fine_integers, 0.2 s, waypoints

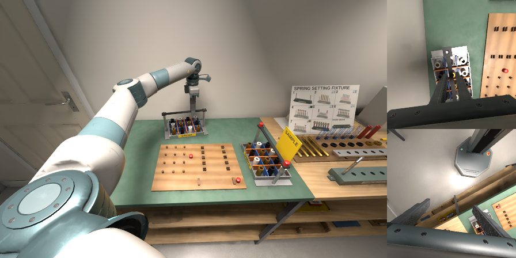R 444 -275 329, 0 0 -100, 0 100 0, 128. L 713 501 144, 0 0 -100, -68 -73 0, 24. Base. Head 37 39. Camera 124 52 600, 62 47 -63, 60 -80 0
44370,-27539,32905,-4,-31393,-11,12800,71331,50077,14388,-29223,11447,8,2399,0,0,0,6438,6793

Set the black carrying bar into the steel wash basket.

44386,-27564,32908,-3,-31402,-12,12800,71360,50048,14961,-29236,11447,15,2793,-2,3,5,6436,6794
